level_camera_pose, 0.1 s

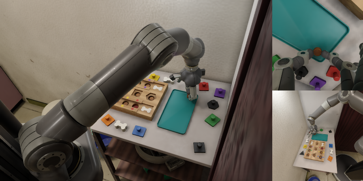R 169 870 765, 0 100 -3, -10 3 99, 19, tips 0 -23 175, 30 112 167, 0 19 176, -30 112 167. Base. Camera 914, -9 72 68, 99 12 0
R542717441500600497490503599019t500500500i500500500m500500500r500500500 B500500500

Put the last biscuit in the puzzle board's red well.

R536710440500600498483502598004t500506498i500492505m500492498r500492505
